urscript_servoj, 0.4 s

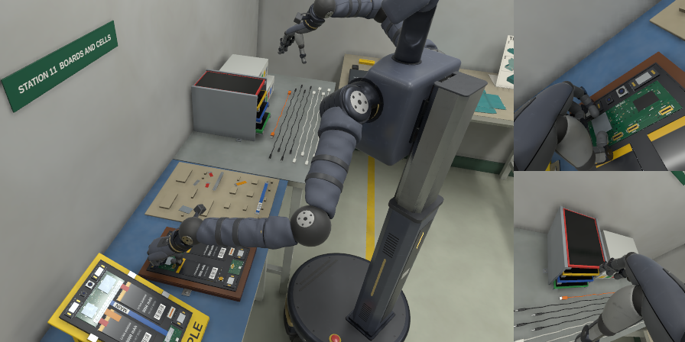R joints 109 27 -85 110 -106 93 -98, 504 -37 428, 0 0 -100, 100 0 0, 96, tips 15 -12 123, 21 106 124, 4 106 125, -13 107 122, -28 104 102. L joints -44 49 36 83 64 -35 4, 281 682 22, 4 -5 -100, -83 -56 0, 13, tips 17 -27 107, 17 -65 108, 6 -45 63, -10 -43 56, -22 -42 50. Torso joints 738. Base. Camera -428 1020 957, 57 -55 -61, -67 -74 5
servoj([1.9025, 0.4712, -1.4770, 1.9236, -1.8504, 1.6186, -1.7091]) # right
rq_move(0) # right
set_thumb([0.015, -0.012, 0.123]) # right
set_index([0.021, 0.106, 0.124]) # right
set_middle([0.004, 0.106, 0.125]) # right
set_ring([-0.013, 0.107, 0.122]) # right
set_little([-0.028, 0.104, 0.102]) # right
servoj([-0.7759, 0.8563, 0.6324, 1.4401, 1.1197, -0.6139, 0.0770]) # left
rq_move(220) # left
set_thumb([0.017, -0.027, 0.107]) # left
set_index([0.017, -0.065, 0.108]) # left
set_middle([0.006, -0.045, 0.063]) # left
set_ring([-0.010, -0.043, 0.056]) # left
set_little([-0.022, -0.042, 0.050]) # left
set_torso([0.738])
set_base([0.000, 0.000, 0.0000])

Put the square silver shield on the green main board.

servoj([-0.7738, 0.8589, 0.6267, 1.4327, 1.1300, -0.6154, 0.0676]) # left
rq_move(255) # left
set_thumb([0.017, -0.029, 0.106]) # left
set_index([0.018, -0.063, 0.107]) # left
set_middle([0.006, -0.044, 0.063]) # left
set_little([-0.021, -0.042, 0.051]) # left
set_base([0.000, 0.000, -0.0001])
